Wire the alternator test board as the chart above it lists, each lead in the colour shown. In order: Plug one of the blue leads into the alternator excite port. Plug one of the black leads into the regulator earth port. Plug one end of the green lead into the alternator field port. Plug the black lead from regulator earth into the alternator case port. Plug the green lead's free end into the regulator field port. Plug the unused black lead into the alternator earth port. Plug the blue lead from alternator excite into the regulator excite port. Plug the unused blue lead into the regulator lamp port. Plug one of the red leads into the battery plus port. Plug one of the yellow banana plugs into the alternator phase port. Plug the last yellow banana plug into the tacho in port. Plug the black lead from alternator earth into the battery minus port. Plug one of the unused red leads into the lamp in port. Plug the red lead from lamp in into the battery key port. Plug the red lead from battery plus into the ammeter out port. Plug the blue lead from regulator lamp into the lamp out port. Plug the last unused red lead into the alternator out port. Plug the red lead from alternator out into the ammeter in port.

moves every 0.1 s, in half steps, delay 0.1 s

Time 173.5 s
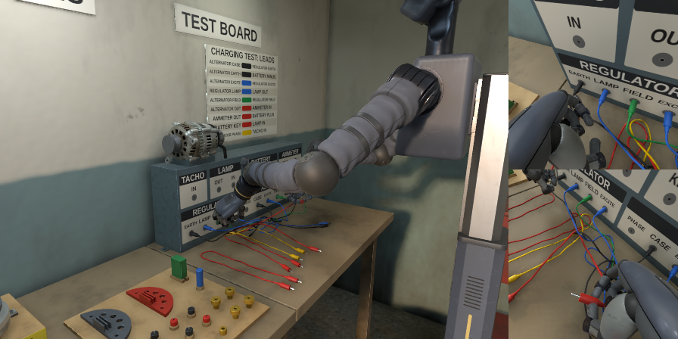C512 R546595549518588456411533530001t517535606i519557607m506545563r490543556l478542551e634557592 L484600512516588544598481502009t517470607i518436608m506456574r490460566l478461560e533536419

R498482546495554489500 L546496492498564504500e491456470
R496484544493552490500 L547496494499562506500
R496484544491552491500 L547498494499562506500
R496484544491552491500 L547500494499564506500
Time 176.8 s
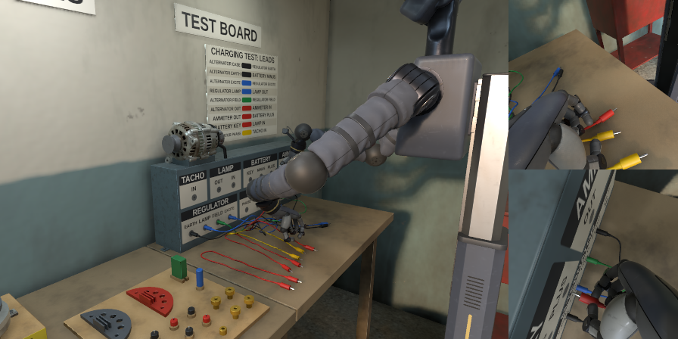C512 R526583597429565474545570555001t518535606i519557608m506545563r490543556l478542551e625556587 L535614504523595478431500427012t517472607i517434608m506456574r490460566l478461560e530540430

R492498506 L500496500501480502500
R493498507 L500496500502480503500e503486476
R496496508501502502500 L500498500502480503500
R496492508502504503500 L500500500501480502500
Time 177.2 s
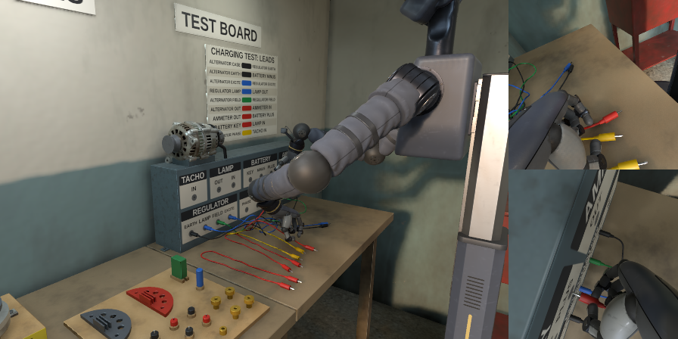C512 R524582598429565474545570555001t518535606i519557608m506545563r490543556l478542551e624555587 L535613504524595483443500418012t517472607i517434608m506456574r490460566l478461560e530537425

R497490509503504505500 L500502500501480502500
R491490511503506505500t504514492i503486491 L498502501502480503500
R488492514503506505500t504517491i504483489 L498504501501482502500
R481494515503504505500t504520488i504481486 L498504501501488502500
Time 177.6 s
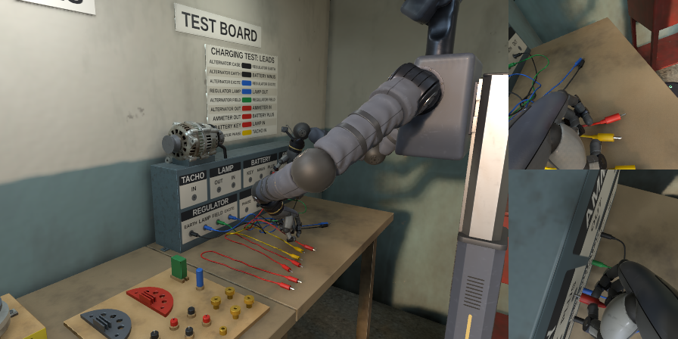C512 R523581599426564478545571555001t518536606i518557608m506545563r490543556l478542551e623555587 L535613504525596488456500410012t517472607i517434608m506456574r490460566l478461560e532536421

R481494518t504522486i505479484 L498502501501494502500
R481494518t505524484i506477481 L501502502500498500500
R481494518t504524483i506475481 L500502503
hold
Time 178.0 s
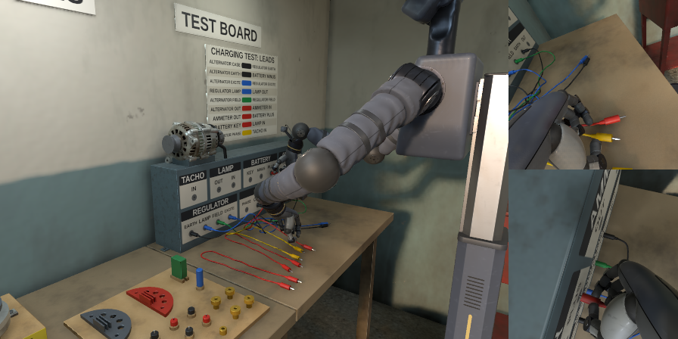C512 R522581600425563479545571555000t517537605i518558608m506545563r490543556l478542551e622554587 L535613504525596489460500408012t517472607i517434608m506456574r490460566l478461560e532536420

Ri506475480
hold
hold
hold
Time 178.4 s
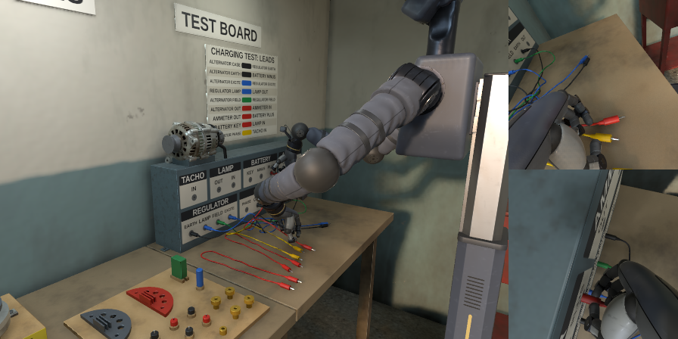C512 R521581601425563479545571555000t516537605i518558608m506545563r490543556l478542551e622554587 L535613504525596489460500408012t517472607i517434608m506456574r490460566l478461560e532536420

hold
L495502503
L493502505
hold
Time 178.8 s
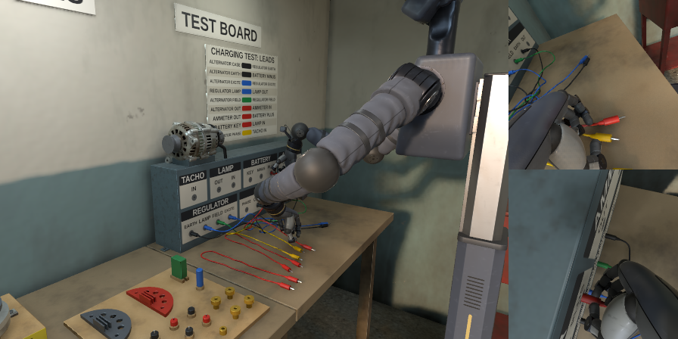C512 R521581601425563479545571555000t516537605i518558608m506545563r490543556l478542551e622554587 L535613504525596489460500408012t517472607i517434608m506456574r490460566l478461560e532536421

hold
hold
L499514506
L500526507
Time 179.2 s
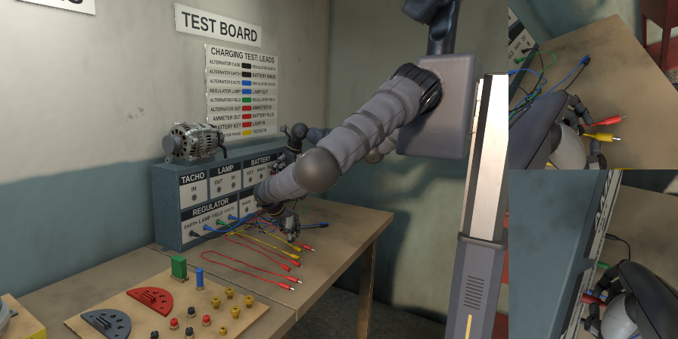C512 R521581601425563479545571555000t516537605i518558608m506545563r490543556l478542551e622554587 L535614505525596489460500408012t517472607i517434608m506456574r490460566l478461560e532537421

L502534506
L502536503
L502532503499498498500
L502528503
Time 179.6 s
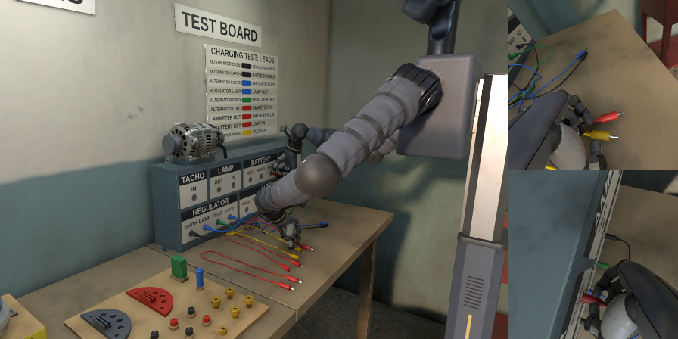C512 R521581601425563479545571555000t516537605i518558608m506545563r490543556l478542551e622554587 L536621505526596489460500408012t517472607i517434608m506456574r490460566l478461560e534541424

L502520503500500500500
L500516500
L499510498
L499508498
